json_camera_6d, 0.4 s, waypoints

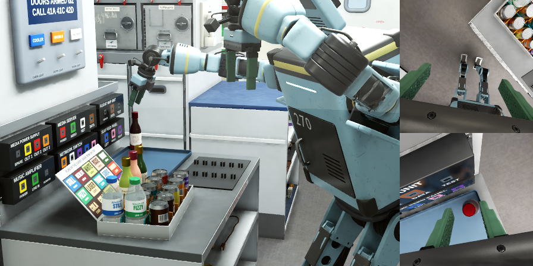R -260 -124 2221, -37 84 40, 43 -23 87, 42. L 96 -124 1319, 0 97 25, -33 -23 92, 110. Base. Camera 639, 0 -97 -25
{"right": {"position": [-0.260, -0.124, 2.221], "rotation": [-0.822, -0.499, 0.275, 0.430, -0.226, 0.874], "gripper": 0.042}, "left": {"position": [0.096, -0.124, 1.319], "rotation": [-0.945, 0.082, -0.317, -0.327, -0.234, 0.916], "gripper": 0.110}, "base": [0.000, 0.000, 0.000]}

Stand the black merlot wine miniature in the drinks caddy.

{"right": {"position": [-0.261, -0.068, 2.237], "rotation": [-0.817, -0.500, 0.287, 0.438, -0.213, 0.873], "gripper": 0.042}, "left": {"position": [0.096, -0.124, 1.319], "rotation": [-0.945, 0.082, -0.317, -0.327, -0.233, 0.916], "gripper": 0.110}, "base": [0.000, 0.000, 0.000]}
